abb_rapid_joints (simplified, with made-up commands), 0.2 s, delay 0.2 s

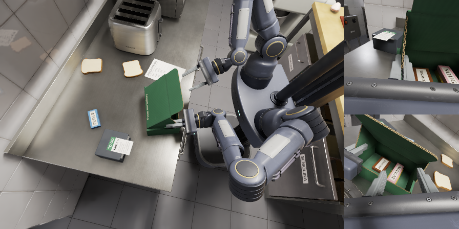R joints 9 38 43 139 36 -63 99, 456 -40 197, 87 23 -44, 43 -80 42, 60. L joints 27 73 36 124 -4 -93 124, 547 125 105, 99 5 -14, 5 -100 0, 2. Torso joints 577. Base. Camera 597 381 783, -9 -41 -91, -100 6 7
T_ROB_R: MoveAbsJ [8.6,38.2,43.4,138.8,35.7,-63.4,98.6], v10, fine, tool0;
T_ROB_R: g_MoveTo 60.1;
T_ROB_L: MoveAbsJ [27.1,73.5,36.3,123.6,-4.4,-92.6,123.9], v10, fine, tool0;
T_ROB_L: g_MoveTo 2.0;
Set_torso [576.8];
Set_base [0.0,0.0,0.0];

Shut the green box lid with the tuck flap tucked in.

T_ROB_R: MoveAbsJ [-1.6,23.9,40.6,124.2,74.5,-43.4,49.4], v300, fine, tool0;
T_ROB_L: MoveAbsJ [27.2,73.6,36.3,123.5,-4.5,-92.6,124.0], v10, fine, tool0;
T_ROB_L: g_MoveTo 0.0;
